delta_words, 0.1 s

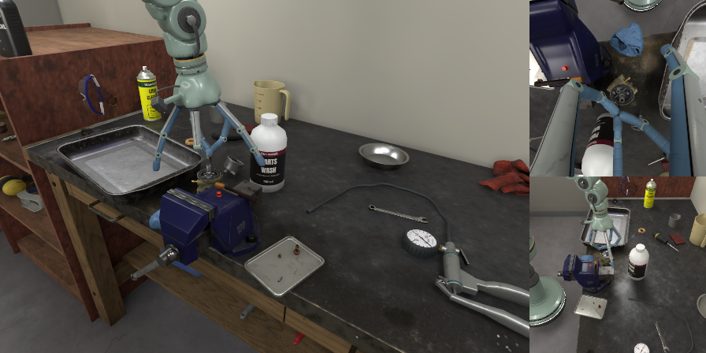R -109 333 634, 12 99 7, 6 -8 100, 2, tips 0 -7 165, 115 -37 182, 4 6 166, -4 6 166, -116 -38 182. Camera 456, 1 51 86, 100 -3 0

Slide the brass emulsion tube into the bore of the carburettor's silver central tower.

R left 1 down 2 close 2t500503499i500500500m498497498r502497498l500500500
